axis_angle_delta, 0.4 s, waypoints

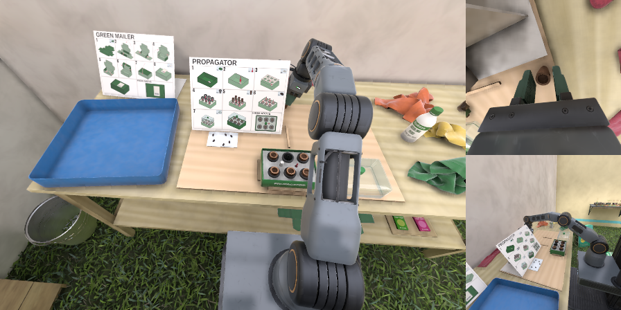R 667 -9 54, 4 26 -97, 98 -18 0, 33. Base. Camera 13 171 553, 59 3 -81, 6 -100 0

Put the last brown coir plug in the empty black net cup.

position: 0.0 0.0 0.0; rotation: 0.01 -0.01 1.00 0.5; gripper: 2.6
